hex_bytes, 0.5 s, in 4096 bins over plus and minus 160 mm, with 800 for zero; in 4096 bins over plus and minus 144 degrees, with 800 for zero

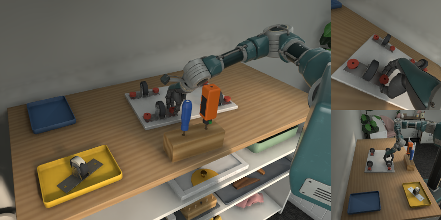R 45 518 826, -8 100 -4, -35 1 94, 30, tips 14 26 123, 24 70 125, 5 71 125, -10 40 60, -22 40 54. Base. Camera 557, 1 54 84, 100 -3 0

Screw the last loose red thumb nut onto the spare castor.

7F07FA7FB8398005C6B1E80E80780C7F480080180A80680D8047FA8598087F3841800800800
